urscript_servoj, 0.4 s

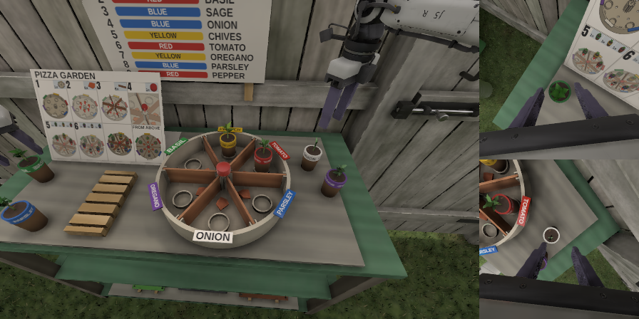R joints 110 33 -114 58 -69 88 -11, 594 -308 203, 0 0 -100, 52 -85 0, 56. L joints 102 52 -122 45 -76 61 23, 613 596 119, 29 18 -94, 52 -85 0, 69. Torso joints 374. Base. Head -5 46. Camera 150 -7 524, 69 -6 -72, -9 -100 0
servoj([1.9207, 0.5837, -1.9912, 1.0087, -1.2065, 1.5416, -0.1882]) # right
rq_move(143) # right
servoj([1.7807, 0.9112, -2.1342, 0.7911, -1.3309, 1.0649, 0.4027]) # left
rq_move(118) # left
set_torso([0.374])
set_base([0.000, 0.000, 0.0000])
set_head([-0.0885, 0.8036])

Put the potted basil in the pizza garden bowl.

servoj([1.6966, 0.9028, -2.1230, 0.7746, -1.3208, 0.9935, 0.4042]) # left
